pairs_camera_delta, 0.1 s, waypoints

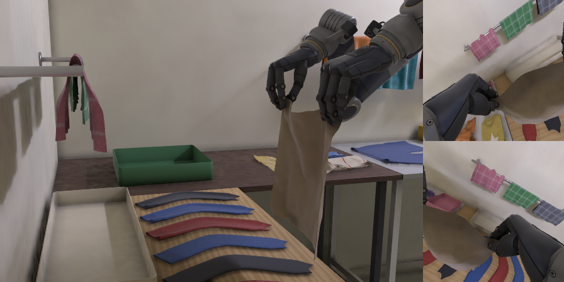R 161 -84 1040, -15 99 -7, -94 -16 -28, 0, tips 14 40 125, 21 51 126, 4 49 126, -13 47 121, -28 49 110. L 213 -47 848, -23 94 23, 94 16 29, 0, tips 14 -41 125, 23 -50 125, 4 -48 126, -13 -47 122, -28 -49 109. Base. Camera 468, 0 -98 -19

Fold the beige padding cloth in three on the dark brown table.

R: position x=-1 y=+1 z=+0 rotation rx=-0.2 ry=-0.2 rz=-0.1 thumb thumb_x=+2 thumb_y=+20 thumb_z=-8 index index_x=-1 index_y=-13 index_z=-5 middle middle_x=+0 middle_y=-7 middle_z=-3 ring ring_x=+0 ring_y=+1 ring_z=+0 little little_x=+0 little_y=+0 little_z=+0 | L: position x=+1 y=+1 z=+1 rotation rx=+0.0 ry=+0.6 rz=+0.0 thumb thumb_x=+3 thumb_y=-20 thumb_z=-7 index index_x=-3 index_y=+12 index_z=-5 middle middle_x=+1 middle_y=+7 middle_z=-4 ring ring_x=+0 ring_y=+0 ring_z=+0 little little_x=+0 little_y=+0 little_z=+0 | base forward=+0 left=+0 turn_left=+0.0
